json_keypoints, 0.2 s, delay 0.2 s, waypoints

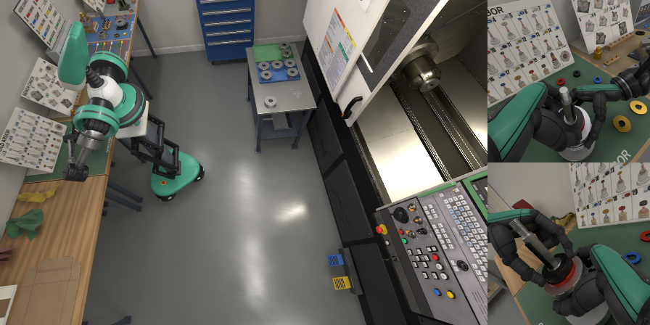R 395 -11 76, -31 88 -37, 94 33 0, 70, tips 15 6 124, 20 90 126, 4 91 126, -12 91 122, -27 88 110. L 397 -15 124, -16 -46 -88, -95 32 1, 27, tips 15 -17 124, 15 -76 125, 7 -43 68, -9 -40 61, -21 -40 55. Base. Camera -684 943 1361, -4 -43 -90, -99 13 -2
{"right": {"points": [432.6, -116.2, 120.9, 353.1, -25.9, 76.6, 437.9, 3.8, 76.3], "thumb": [15.3, 5.8, 124.4], "index": [20.0, 90.0, 125.6], "middle": [4.2, 91.2, 125.8], "ring": [-12.0, 91.3, 121.7], "little": [-27.3, 88.0, 109.6]}, "left": {"points": [416.5, 39.5, 229.3, 374.8, -7.7, 124.4, 419.6, -22.9, 124.1], "thumb": [15.4, -17.4, 124.2], "index": [15.3, -76.1, 125.3], "middle": [6.5, -43.5, 68.5], "ring": [-9.5, -39.9, 61.4], "little": [-21.0, -39.8, 54.9]}, "base": [0.0, 0.0, 0.000]}

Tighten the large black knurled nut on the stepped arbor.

{"right": {"points": [433.6, -116.6, 122.2, 361.0, -24.3, 77.5, 431.4, 0.7, 77.1], "thumb": [17.7, 23.5, 123.5], "index": [20.5, 82.1, 126.3], "middle": [4.2, 87.6, 125.5], "ring": [-11.7, 88.2, 121.8], "little": [-27.3, 90.1, 108.8]}, "left": {"points": [431.3, 33.4, 227.6, 383.7, -6.1, 123.5, 410.7, -24.3, 123.1], "thumb": [16.5, -32.8, 121.7], "index": [17.3, -57.0, 121.4], "middle": [6.5, -43.5, 66.4], "ring": [-9.5, -40.0, 59.0], "little": [-20.8, -39.8, 53.6]}, "base": [0.3, -0.1, 0.000]}
